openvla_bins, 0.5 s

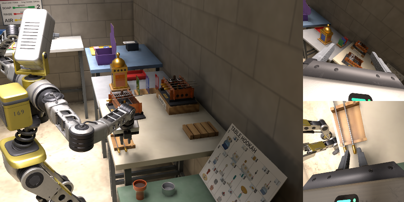R -122 189 1532, -8 68 72, 97 -11 21, 23. L -536 -350 1777, 81 -1 58, 58 4 -81, 110. Base. Camera 1705, -1 -91 -41

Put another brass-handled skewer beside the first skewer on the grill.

128 133 130 128 128 128 54 128 128 128 128 128 128 255 128 128 128
